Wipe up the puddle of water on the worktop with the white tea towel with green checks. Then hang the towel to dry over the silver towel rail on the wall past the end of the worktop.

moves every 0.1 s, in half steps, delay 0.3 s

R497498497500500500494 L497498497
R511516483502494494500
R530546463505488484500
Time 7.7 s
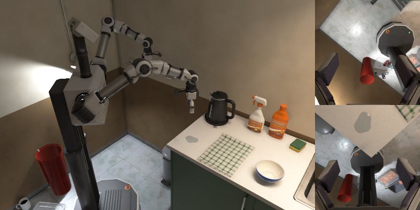C532 R543714575500600500505500400096e472632552 L475698691500600500506500400096e404612706

R545570444508482478500
R552576439509480476500
R553576437510478475500
R552576439508478473500
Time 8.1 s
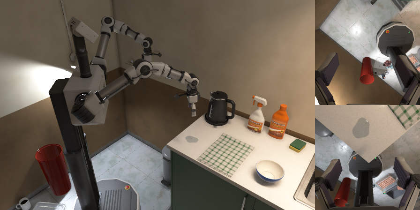C532 R547720571506600502511501401090e473633550 L475698691500600500506500400096e404612707

R550574440508478473500
R550574440508480473500
R552574439508480473500
R553576437507480472500
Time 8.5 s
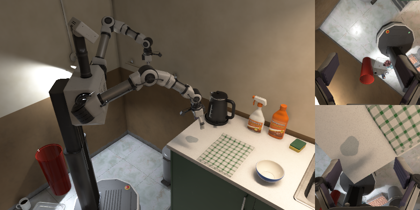C532 R558735559521597510526504403090e480639541 L475698690500600500506500400096e404612707

R554576439507478472500
R552576439508480473500
R552574439508480473500
R552574439508480473500
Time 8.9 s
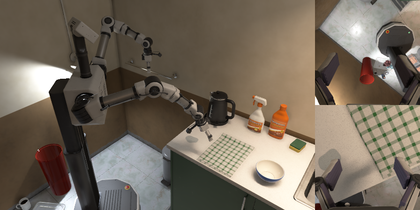C532 R570752546536591521542504409090e488654527 L475698690500600500506500400096e404612707

R539556452508484478500
R518528474
hold
R496496499500500497500
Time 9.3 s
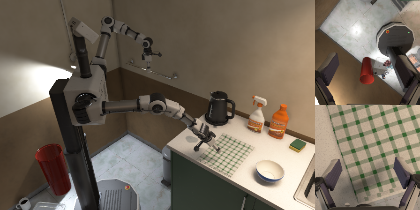C532 R579765536545584530553501415090e491668518 L475698690500600500506500400096e404612707

hold
hold
R503524503 L498498496500500500474
R511550506
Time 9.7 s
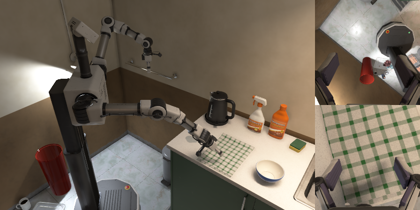C532 R580767535548582531555500416090e491674515 L475698691500600500506500400096e404612707

R511560509
R509550508
R502536504
R493526502
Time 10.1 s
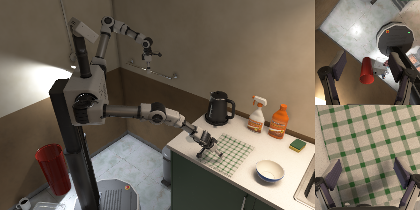C532 R582773536548582532555500416090e491682516 L475698690500600500506500400069e404612707

R478512511
R460512524
R447510534
R440510539
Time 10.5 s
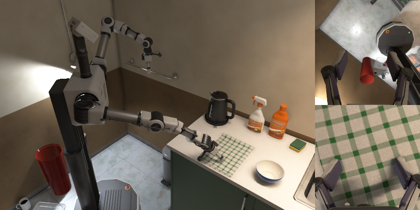C532 R584779537548582532555500416091e488696516 L475698690500600500506500400070e404612707

R439510541
R439510541
R437510540
R437510540
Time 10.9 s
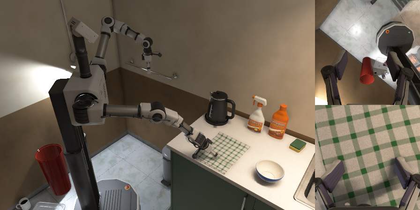C532 R574779545549581531554499416090e490681522 L475698691500600500506500400070e405612707

R439510538
R437510540
R436510538
R436510538
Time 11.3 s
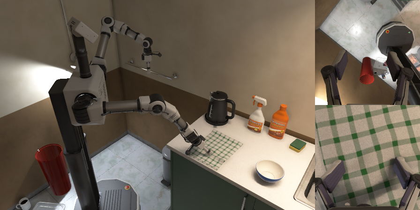C532 R566779552549581531554499416090e490674527 L475698690500600500506500400070e405612707

R437510540
R437510540502498504500 L501498496
R437510540502494504500 L524512473500504497500
R439510538502490504500 L555530444499510494500
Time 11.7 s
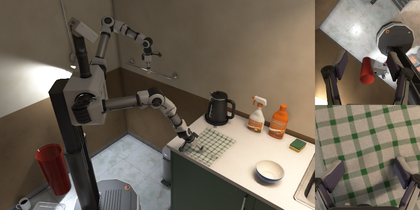C532 R556779560549581531555499416090e489669534 L475698690500600500506500400070e405612707

R442510538503482503500 L578542422499516492500
R444510535503474503500 L586544415499516492500
R443510523502470504500 L583544415498516490500
R440510511502472504500 L582544420497516488500
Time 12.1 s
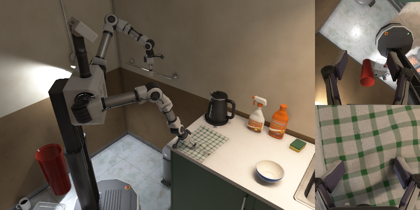C532 R546779568548582533558499419089e486665541 L482702684502600499502499400070e412607699

R446508490502474504500 L581544421497516488500
R453508470502478504500 L582544420496516489500
R475510454502484504500 L582544417496516489500
R493510448502490504500 L584544414496516489500
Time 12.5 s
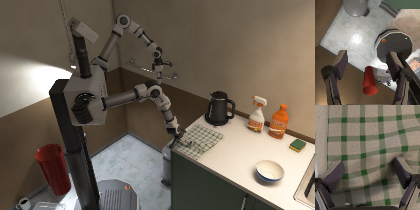C532 R537779572541582541572498430090e485662544 L499711668507600499491499400070e436601676

R515510453 L584544414496516489500
R530508460 L583544415496516489500
R541508481 L583546418496516489500
R544508502 L585546419498516490500
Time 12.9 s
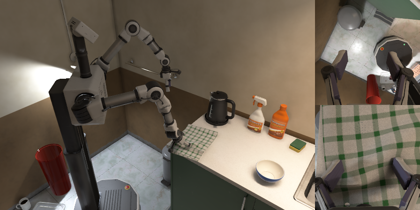C532 R534779565536582545578500438090e487661537 L515720652512599496480499402070e453606655

R538508523 L585546419498516490500
R525508536 L584546421496516489500
R503508544498500496497 L580550423496516489500
R481508546 L574552426498514490500
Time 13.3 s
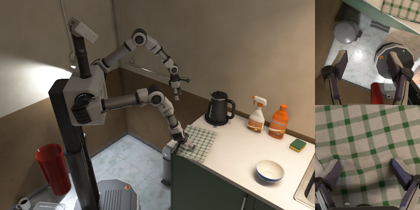C532 R542779563534582546579502438091e488664532 L533730634517598494469500405070e468621635

R461508533 L568558434498510493500
R450508514 L562562439498508493500
R452508492 L554568446
R460508473 L548572449
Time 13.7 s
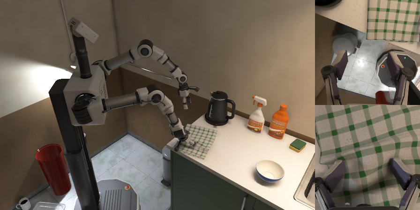C532 R542779570536582545579500438088e487665537 L547739621521597491461500408070e474632628

R481508457 L546576452
R504508450 L543578455
R511508460 L529556470
hold
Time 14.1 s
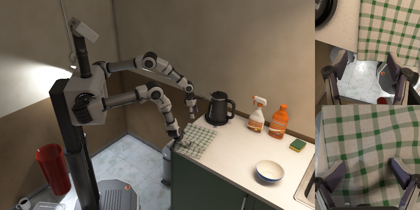C532 R535779567537581545579499438088e487661538 L559755610522597490458500409070e481657622

hold
L497498500
hold
R497510495
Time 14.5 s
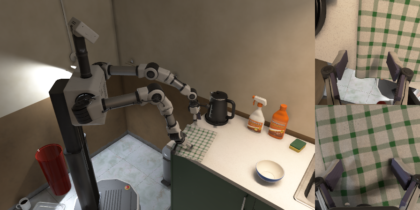C532 R537779562535581546578501438089e488662533 L563762606523597490458500409070e483669621

L498498499
hold
L497496497
hold
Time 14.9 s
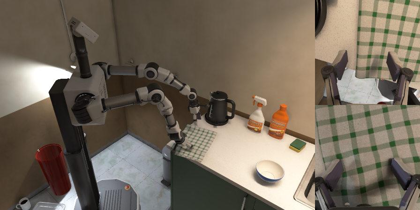C532 R537779562535581546578501438089e488662533 L563762606523597490458500409070e483668621

hold
hold
R495472493496498499505
R493438489
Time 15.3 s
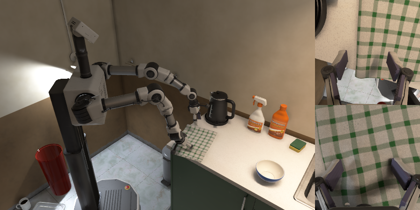C532 R537779562535581546578501438089e488662533 L562762606523597490458500409070e483668621

R491418473498500499500
R480426451 L496498499498500499500
R473442425 L499514494497500495500
R468454405 L505534491496500492500
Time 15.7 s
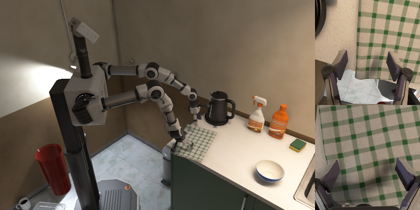C532 R537772561535582545579500438095e487656533 L563762605523597490458500409070e483668621

R467464394 L510548488496500489500
R467464391 L512550489496500489500
R464464392 L508544491496500492500
R463462393 L501538496
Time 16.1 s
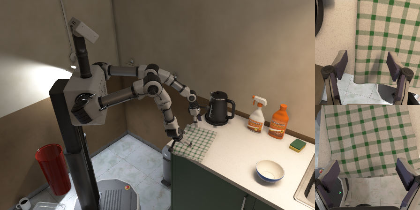C532 R532761546536582545579500438096e486644522 L564766604526596488458500409070e483671621

R461462392 L497534497500500497500
R465464400 L494530501500500497500
R474478433 L496518502
R488490473
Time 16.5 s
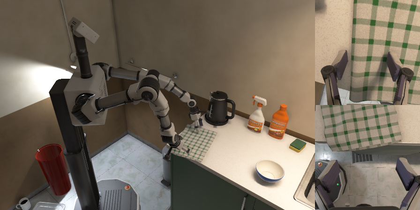C532 R526754525536581546579500438096e482636498 L566775602530594486458500409070e483681621

hold
hold
hold
hold
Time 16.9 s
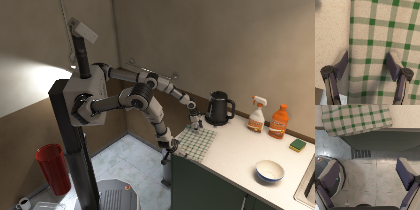C532 R522750513535582546579501438096e475632480 L566778602531594486458500409070e482687622

hold
R494498501
hold
hold
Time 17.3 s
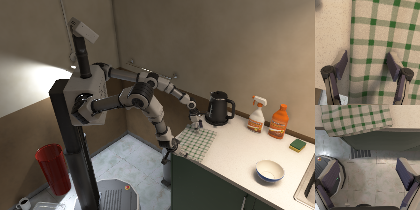C532 R522750513535582545579501438096e475632480 L566778602531594485458499409070e482687622

hold
L493502502501500498460
L493500502501500498460
L494500501501500498460
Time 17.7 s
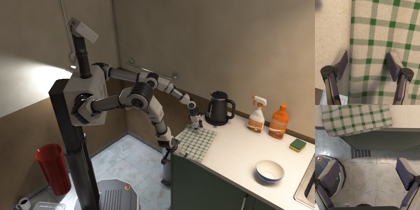C532 R522750513535582545579501438096e475632479 L566778602531594485458499409070e482687622

L495504503502500501490
L495510506502500501490
L495510506503500500490
L493508502503500500490
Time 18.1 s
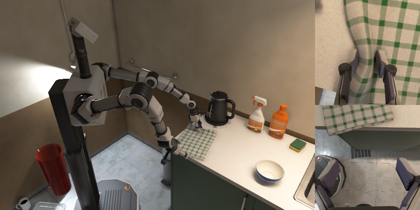C532 R521750513535582546579500438096e475632479 L566777602531594485458499409030e482685622

L493510502503500500490
L495512503503500500490
L493510502502500501490
L493510505502500501493
